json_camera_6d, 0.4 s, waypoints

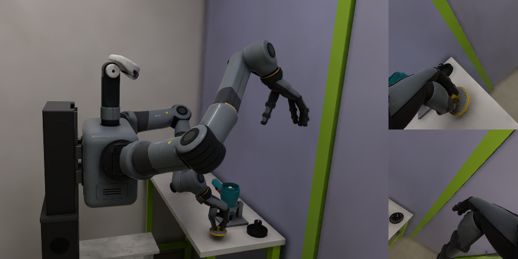R 268 -27 1073, -6 97 22, 95 -1 31, 96, tips 17 -13 122, 29 106 123, 6 107 125, -18 107 121. L 93 381 1370, -4 97 23, -97 2 -26, 6, tips 17 -36 123, 25 -59 124, 6 -57 125, -13 -40 63. Base. Camera 717, 6 -97 -22
{"right": {"position": [0.268, -0.027, 1.073], "rotation": [-0.306, -0.227, 0.925, 0.950, -0.012, 0.312], "gripper": 0.096, "thumb": [0.017, -0.013, 0.122], "index": [0.029, 0.106, 0.123], "middle": [0.006, 0.107, 0.125], "ring": [-0.018, 0.107, 0.121]}, "left": {"position": [0.093, 0.381, 1.370], "rotation": [0.259, 0.231, -0.938, -0.965, 0.018, -0.261], "gripper": 0.006, "thumb": [0.017, -0.036, 0.123], "index": [0.025, -0.059, 0.124], "middle": [0.006, -0.057, 0.125], "ring": [-0.013, -0.040, 0.063]}, "base": [0.000, 0.000, 0.000]}

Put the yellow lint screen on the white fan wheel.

{"right": {"position": [0.268, -0.027, 1.073], "rotation": [-0.306, -0.227, 0.925, 0.950, -0.012, 0.311], "gripper": 0.096, "thumb": [0.017, -0.013, 0.122], "index": [0.029, 0.106, 0.124], "middle": [0.006, 0.107, 0.125], "ring": [-0.018, 0.107, 0.121]}, "left": {"position": [0.094, 0.369, 1.368], "rotation": [0.258, 0.231, -0.938, -0.965, 0.017, -0.261], "gripper": 0.000, "thumb": [0.018, -0.044, 0.121], "index": [0.025, -0.055, 0.123], "middle": [0.006, -0.053, 0.123], "ring": [-0.013, -0.040, 0.058]}, "base": [0.000, 0.000, 0.000]}
